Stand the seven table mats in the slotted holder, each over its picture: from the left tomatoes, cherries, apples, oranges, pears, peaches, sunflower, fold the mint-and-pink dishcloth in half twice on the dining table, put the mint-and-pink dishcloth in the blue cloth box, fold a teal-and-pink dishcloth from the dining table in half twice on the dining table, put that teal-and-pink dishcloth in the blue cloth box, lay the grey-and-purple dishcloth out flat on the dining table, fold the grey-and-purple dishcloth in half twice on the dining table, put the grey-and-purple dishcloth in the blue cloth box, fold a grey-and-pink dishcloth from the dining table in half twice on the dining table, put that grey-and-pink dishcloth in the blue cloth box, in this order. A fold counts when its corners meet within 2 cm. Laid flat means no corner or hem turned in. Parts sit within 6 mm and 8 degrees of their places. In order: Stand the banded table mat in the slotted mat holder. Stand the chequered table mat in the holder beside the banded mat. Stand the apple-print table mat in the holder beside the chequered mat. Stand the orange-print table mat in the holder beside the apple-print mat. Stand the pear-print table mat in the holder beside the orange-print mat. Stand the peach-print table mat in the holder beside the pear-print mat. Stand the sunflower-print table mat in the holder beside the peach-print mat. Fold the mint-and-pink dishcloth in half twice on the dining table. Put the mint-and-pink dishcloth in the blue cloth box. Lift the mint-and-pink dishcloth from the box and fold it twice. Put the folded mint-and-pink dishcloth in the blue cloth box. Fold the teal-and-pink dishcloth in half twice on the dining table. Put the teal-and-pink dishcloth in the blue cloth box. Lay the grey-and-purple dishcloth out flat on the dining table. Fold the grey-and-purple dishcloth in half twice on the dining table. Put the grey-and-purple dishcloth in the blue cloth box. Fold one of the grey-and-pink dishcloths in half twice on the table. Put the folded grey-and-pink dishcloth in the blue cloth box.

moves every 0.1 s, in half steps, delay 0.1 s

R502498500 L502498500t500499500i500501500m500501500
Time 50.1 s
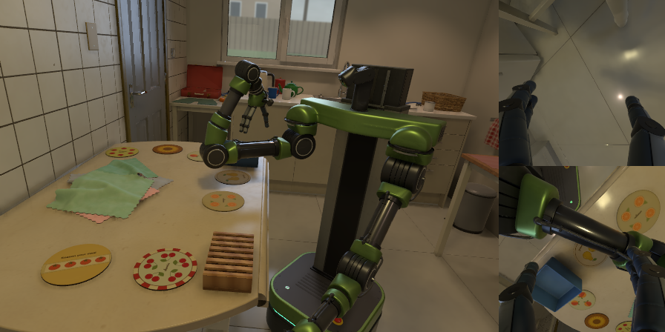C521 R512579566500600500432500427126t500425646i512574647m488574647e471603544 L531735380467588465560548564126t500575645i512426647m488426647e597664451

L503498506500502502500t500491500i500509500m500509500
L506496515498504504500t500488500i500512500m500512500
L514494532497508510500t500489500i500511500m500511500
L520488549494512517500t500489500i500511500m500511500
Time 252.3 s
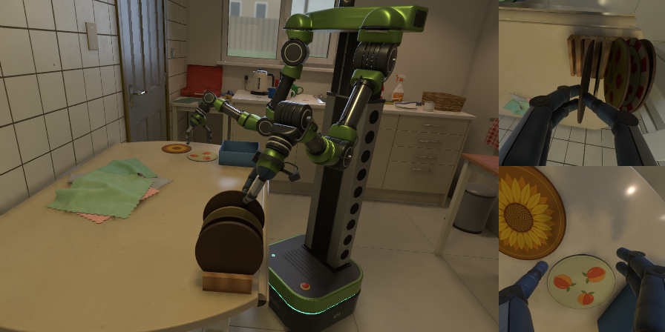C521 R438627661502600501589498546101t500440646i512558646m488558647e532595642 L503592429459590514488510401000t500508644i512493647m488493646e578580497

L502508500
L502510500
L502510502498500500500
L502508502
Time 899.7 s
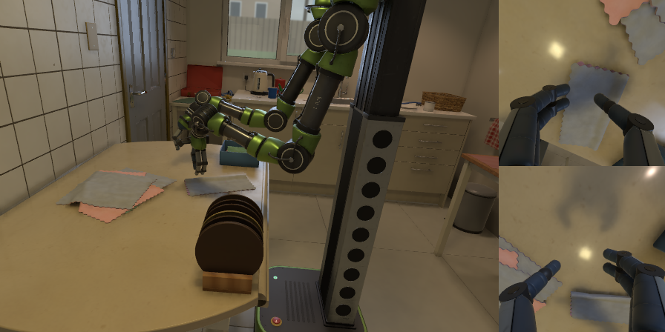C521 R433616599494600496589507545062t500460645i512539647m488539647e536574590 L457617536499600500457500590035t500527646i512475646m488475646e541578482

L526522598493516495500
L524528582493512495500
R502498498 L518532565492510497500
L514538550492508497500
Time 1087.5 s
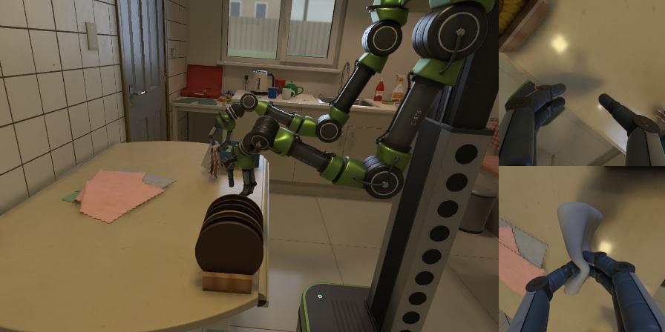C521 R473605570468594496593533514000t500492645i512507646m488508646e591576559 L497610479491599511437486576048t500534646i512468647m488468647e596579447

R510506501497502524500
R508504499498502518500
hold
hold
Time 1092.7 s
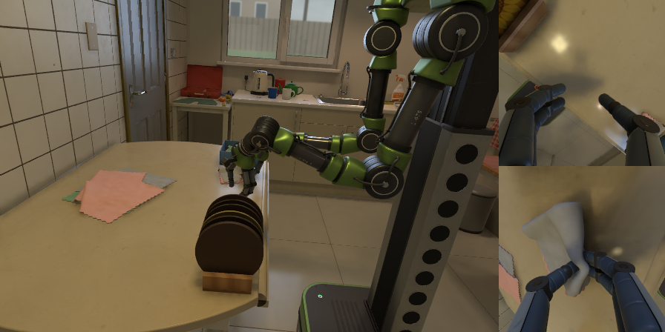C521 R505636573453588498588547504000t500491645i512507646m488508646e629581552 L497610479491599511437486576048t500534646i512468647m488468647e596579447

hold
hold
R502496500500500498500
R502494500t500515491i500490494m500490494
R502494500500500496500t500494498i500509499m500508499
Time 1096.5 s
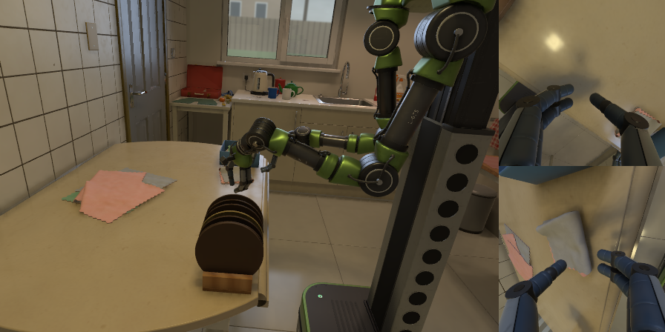C521 R518626576441581497581559506045t500469645i512531646m488530646e643578544 L494613495489598515440482578019t500518645i512482646m488481646e592578450

L479522608509506507500t500488496i500510497m500510497
L479520608509506507500t500499500i500502500m500502500
L481522608509506507500t500493497i500507498m500507498
L479520608509506507500t500505503i500497502m500498502
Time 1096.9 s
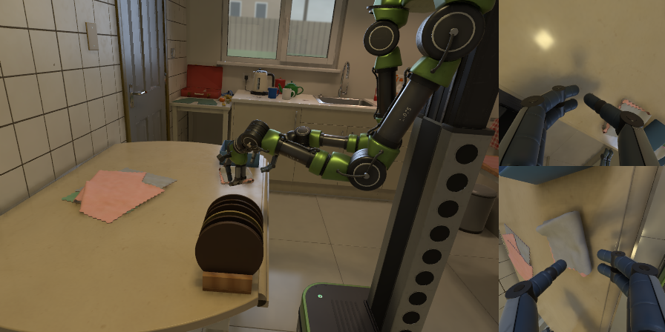C521 R518626576441581497581559506045t500469645i512531646m488530646e643578544 L489618516486597520444475579006t500511643i512488645m488488645e587576455

L481522606509506507500t500497499i500502499m500502499
L484520597509506507500t500505503i500496502m500497502
L490518585507506505500t500503501
L494514568507504505500
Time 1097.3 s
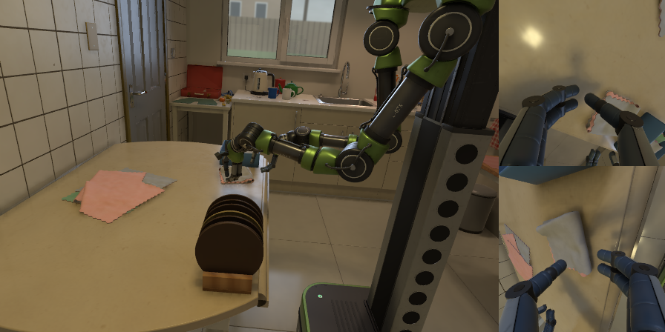C521 R518626576441581497581559506045t500469645i512531646m488530646e643578544 L487621531483595525447470579011t500515645i512486646m488486646e581573462

L495512554505504505500i500499500
L499512544505504505500
L501512542506504503500
L501512542506504503500
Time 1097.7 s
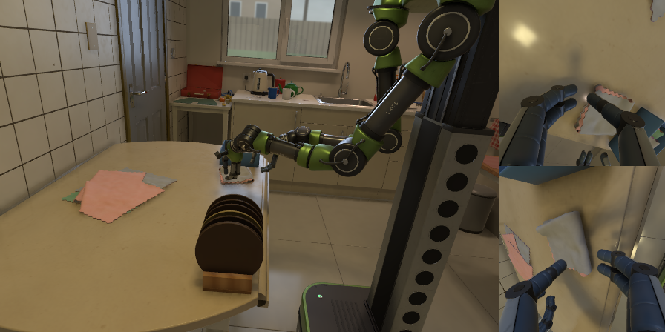C521 R518626576441581497581559506045t500469645i512531646m488530646e643578544 L486623540482594528449467580013t500516645i512485646m488486647e579572465

L503514541506504503500
L501512540
L502510534504502502500
L503506527504502502500
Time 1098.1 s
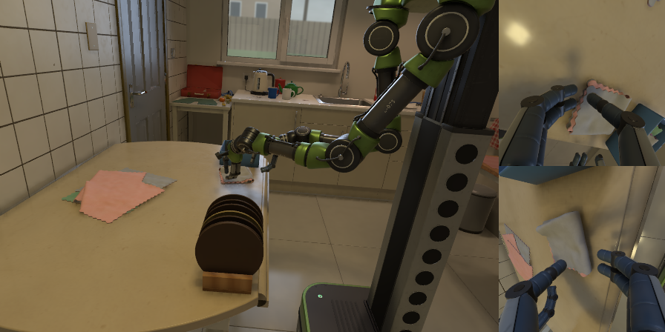C521 R518626576441581497581559506045t500469645i512531646m488530646e643578544 L486626547482593531451464580013t500516645i512485646m488486647e576570469

L502504518
hold
L502500502
hold
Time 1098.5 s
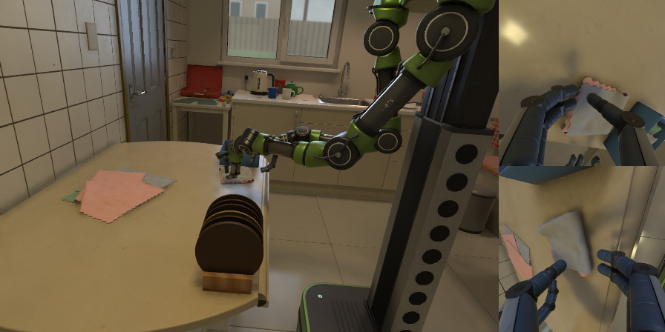C521 R518626576441581497581559506045t500469645i512531646m488530646e643578544 L486627550481593532452463580013t500516645i512485646m488486647e576569470

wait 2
L502498504
L501500510502502502500
L501502524
L502506534
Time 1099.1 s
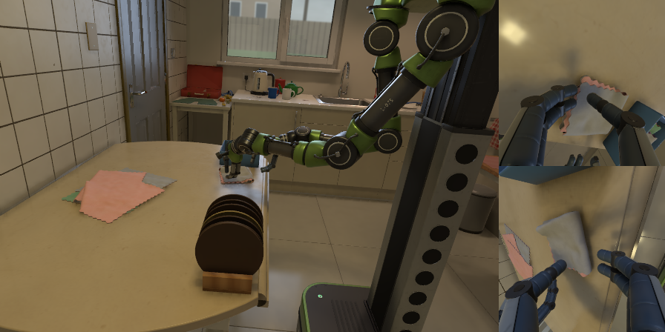C521 R518626576441581497581559506045t500469645i512531646m488530646e643578544 L486627552481593532453462580013t500516645i512485646m488486647e575569471

L501506544502502500500
L502506547
L502506549504504502500
L502504549
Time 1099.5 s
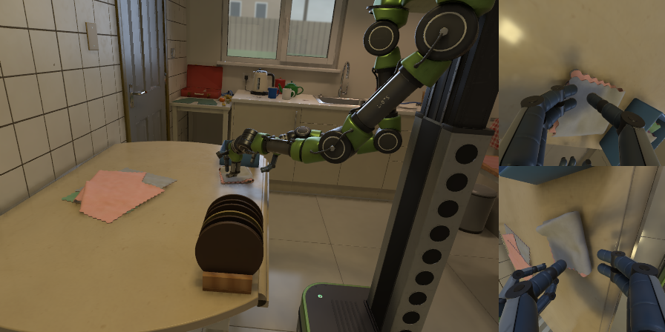C521 R518626576441581497581559506045t500469645i512531646m488530646e643578544 L486629561481592534454461580013t500516645i512485646m488486647e572565476

L500506548
L501508544502502502500
L502514534502502500500
L504518521
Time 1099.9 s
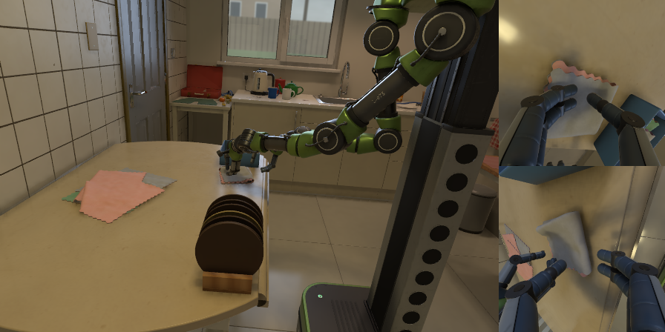C521 R518626576441581497581559506045t500469645i512531646m488530646e643578544 L486631568481592535456460580013t500516645i512485646m488486647e568560481

L503520508
L502518500
L502516498
L500512498
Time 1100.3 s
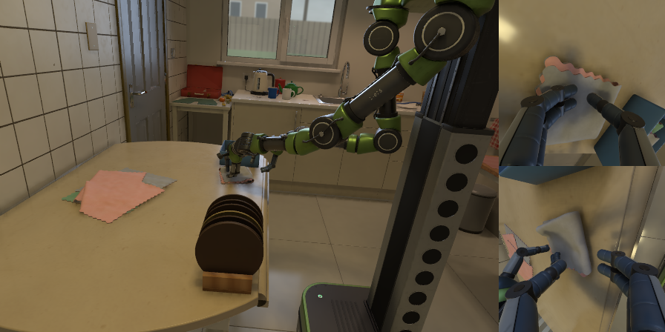C521 R518626576441581497581559506045t500469645i512531646m488530646e643578544 L486634569481592535456460580013t500516645i512485646m488486647e566558484

L500508498
L502506498
L502506496
hold
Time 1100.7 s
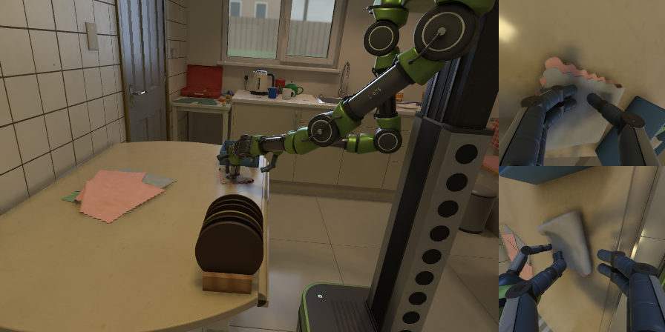C521 R518626576441581497581559506045t500469645i512531646m488530646e643578544 L486635569481592535456460580013t500516645i512485646m488486647e565557484

Lm500499500
L502500498i500499501
Lm500498500
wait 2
Lm500498501
B499500500
Li500498501 B497500500
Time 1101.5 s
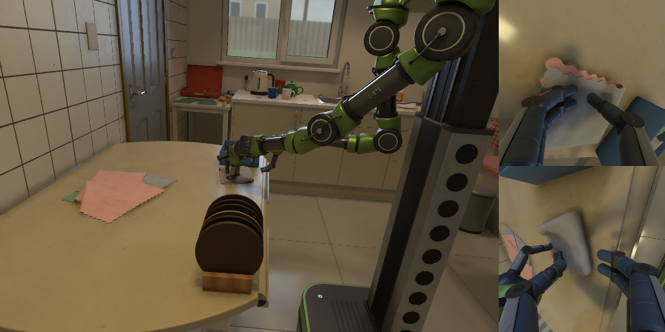C521 R518626576441581497581559506045t500469645i512531646m488530646e643578544 L486636569481592535456460580013t500516645i512486646m488486646e565556485

Lm500497501 B496500500
B494500500
B493500500
B492500500
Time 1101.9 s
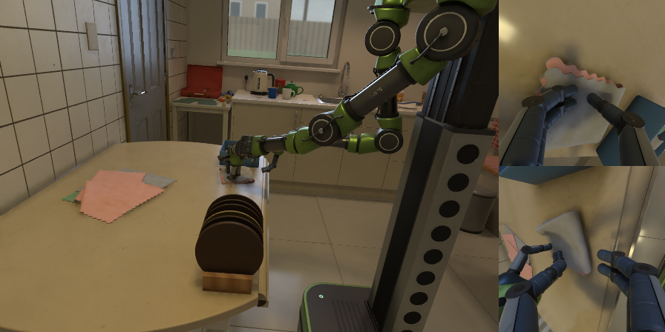C521 R520626576441581497581559506045t500469645i512531646m488530646e646578544 L487636569481592535456460580013t500516645i512486646m488486646e567556485

B492500500
Li500497501 B491500500
B490500500
Lm500496501 B489500500
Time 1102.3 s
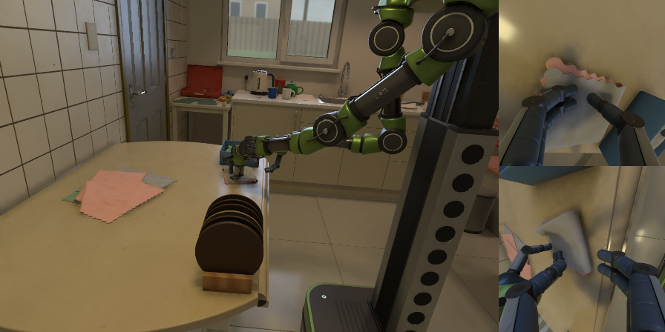C521 R524626576441581497581559506045t500469645i512531646m488530646e649578544 L491636569481592535456460580013t500516645i512486647m488486646e571556484

B489500500
B489500500
Li500497501m500496502 B489500500
Li500497501 B490500500
